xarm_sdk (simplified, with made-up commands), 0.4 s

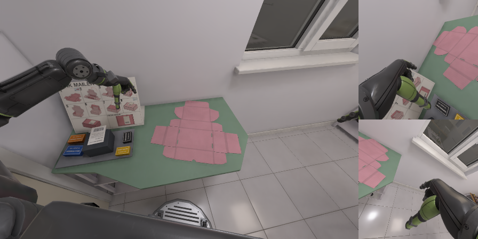R 370 -471 1115, 0 0 -100, 100 0 0, 72, tips 15 -12 123, 15 105 124, 7 44 74, -10 40 68, -21 39 61. L 488 311 1060, 0 0 -100, -97 26 0, 72, tips 15 12 123, 15 -105 124, 6 -43 74, -10 -40 66, -21 -39 60. Base. Head 9 49. Camera 98 11 1405, 65 10 -75, 15 -99 0
right.set_servo_cartesian([369.6, -470.6, 1115.0, -179.9, -0.1, 90.0])
right.set_gripper_position(637)
right.move_thumb(15.1, -12.3, 123.0)
right.move_index(15.1, 105.4, 123.7)
right.move_middle(6.5, 43.7, 74.3)
right.move_ring(-10.0, 39.8, 68.0)
right.move_little(-21.1, 38.7, 60.8)
left.set_servo_cartesian([488.4, 310.6, 1059.7, -179.9, 0.2, -104.9])
left.set_gripper_position(635)
left.move_thumb(15.1, 12.3, 123.0)
left.move_index(15.1, -105.5, 123.7)
left.move_middle(6.3, -43.4, 74.4)
left.move_ring(-9.9, -39.9, 66.3)
left.move_little(-21.4, -38.9, 59.6)
base.move(0.0, 0.0, 0.0)
head.move(8.5, 48.6)

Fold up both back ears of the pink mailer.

right.set_servo_cartesian([388.2, -446.1, 1092.5, -180.6, -0.7, 97.6])
right.set_gripper_position(441)
right.move_thumb(15.2, 1.6, 124.0)
right.move_index(15.1, 84.7, 117.4)
right.move_middle(6.6, 43.8, 73.9)
right.move_ring(-9.9, 39.9, 66.1)
right.move_little(-21.0, 38.8, 59.5)
left.set_servo_cartesian([494.9, 297.8, 1043.5, -179.3, -0.2, -111.1])
left.set_gripper_position(439)
left.move_thumb(15.2, -1.6, 124.0)
left.move_index(15.1, -84.7, 117.4)
left.move_middle(6.2, -43.6, 74.6)
left.move_ring(-9.8, -40.0, 66.1)
left.move_little(-21.4, -38.8, 59.5)
head.move(8.4, 48.7)
